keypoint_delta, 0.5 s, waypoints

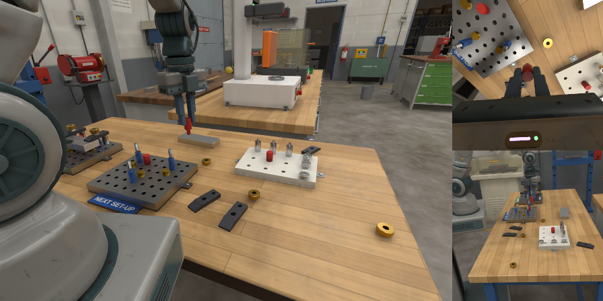R -108 174 553, 1 100 0, 74 -1 67, 19. Base. Camera 342, -1 44 90, 100 3 0

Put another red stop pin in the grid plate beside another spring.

R419557497513500512485501487 B500500500
